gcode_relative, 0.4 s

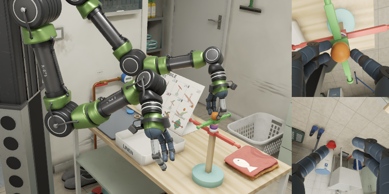R 513 -376 377, 35 -15 -92, 19 98 -9, 38, tips 0 -28 145, 12 27 147, -12 27 146. L 688 81 326, -1 1 -100, 44 -90 -1, 31, tips 0 25 145, 12 -23 146, -12 -25 147. Base. Camera 549 -1253 964, -11 91 -40, 99 13 3

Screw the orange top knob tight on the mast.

T1 G91 G1 X0.2 Y-0.3 Z-0.2 A0.0 B0.0 C0.0 S38.3
T2 G91 G1 X0.8 Y-0.3 Z-0.1 A-0.2 B0.1 C20.8 S10.8
T2 M100 (thumb) 0.0 -5.2 0.0
T2 M100 (index) 0.0 3.2 -0.9
T2 M100 (middle) 0.0 5.4 0.0
